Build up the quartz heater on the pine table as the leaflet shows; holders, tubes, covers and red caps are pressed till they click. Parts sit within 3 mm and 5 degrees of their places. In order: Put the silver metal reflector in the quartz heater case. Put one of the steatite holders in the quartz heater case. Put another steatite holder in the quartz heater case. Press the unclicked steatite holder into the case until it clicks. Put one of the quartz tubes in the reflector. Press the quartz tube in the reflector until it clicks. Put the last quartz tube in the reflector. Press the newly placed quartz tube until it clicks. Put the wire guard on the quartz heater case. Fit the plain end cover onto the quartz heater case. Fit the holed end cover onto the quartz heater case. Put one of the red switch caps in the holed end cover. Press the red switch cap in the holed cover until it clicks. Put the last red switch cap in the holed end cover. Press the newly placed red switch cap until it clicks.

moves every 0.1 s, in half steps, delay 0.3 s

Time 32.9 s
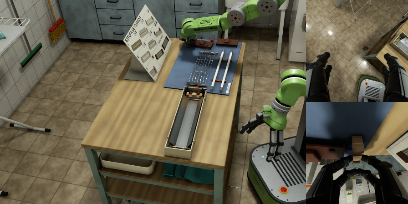C541 R524799744499570571401490509014t518485646i518516646m482506642r482494642e585723664 L568744465460590482456499590126t518574647i518426647m482426647r482574647e643725522

hold
R503496497
hold
hold
hold
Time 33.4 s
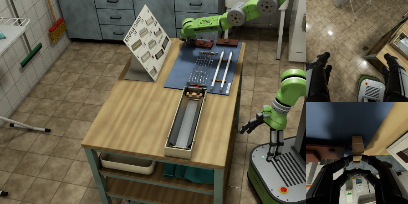C541 R524799744499570571401490509014t518485646i518516646m482506642r482495642e585723664 L568744465460590482456499590126t518574647i518426647m482426647r482574647e643725522

R502476499
R502454499
R502432499
R504418499
